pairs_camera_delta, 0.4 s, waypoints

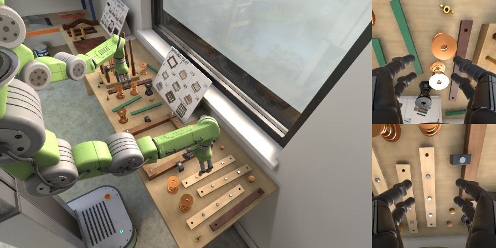R 54 181 915, -9 65 75, -52 -68 52, 76, tips 18 -46 147, 18 46 147, -18 46 147, -18 -46 147. L -382 -251 1234, -9 65 75, -54 -67 51, 66, tips 18 41 147, 18 -41 147, -18 -41 147, -18 41 147. Base. Camera 911, 9 -66 -75

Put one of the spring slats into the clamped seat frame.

R: position x=+0 y=-3 z=+3 rotation rx=-0.2 ry=+0.0 rz=+0.0 thumb thumb_x=+0 thumb_y=+0 thumb_z=+0 index index_x=+0 index_y=+0 index_z=+0 middle middle_x=+0 middle_y=+0 middle_z=+0 ring ring_x=+0 ring_y=+0 ring_z=+0 | L: position x=+0 y=+0 z=+5 rotation rx=-0.2 ry=+0.0 rz=+0.0 grip=+1 thumb thumb_x=+0 thumb_y=+0 thumb_z=+0 index index_x=+0 index_y=+0 index_z=+0 middle middle_x=+0 middle_y=+0 middle_z=+0 ring ring_x=+0 ring_y=+0 ring_z=+0 | base forward=+1 left=+1 turn_left=+0.0
